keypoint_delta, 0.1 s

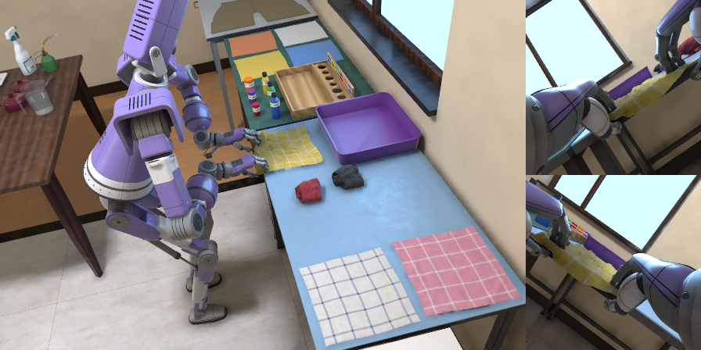R -161 1117 1292, 55 81 22, 75 -59 29, 27, tips 15 28 124, 21 69 125, 4 70 125, -13 67 122. L -181 1120 1451, 72 69 2, -69 72 -2, 20, tips 16 -33 122, 21 -67 124, 4 -69 124, -13 -67 121. Base. Camera 1876, -9 66 75, 99 13 0

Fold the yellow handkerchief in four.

R504497501499498501492507498t500502500i500497500m500496500r500497500 L507491500499497500473528499t502479492i499515496m500508498r500503500 B500500500
